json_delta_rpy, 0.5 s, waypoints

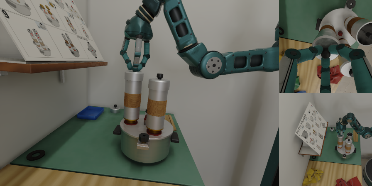R 656 65 317, 5 -1 -100, -94 35 -5, 14, tips 0 -15 152, 14 8 152, -14 8 152. Base. Camera 618 571 341, 3 -97 -22, -100 -5 7

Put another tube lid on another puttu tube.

{"arm": {"position": {"x": 0.2, "y": 0.1, "z": -13.5}, "grip": 0.11, "thumb": {"thumb_x": 0.0, "thumb_y": -1.2, "thumb_z": 0.1}, "index": {"index_x": 1.2, "index_y": 1.1, "index_z": 0.3}, "middle": {"middle_x": -1.2, "middle_y": 1.1, "middle_z": 0.4}}}
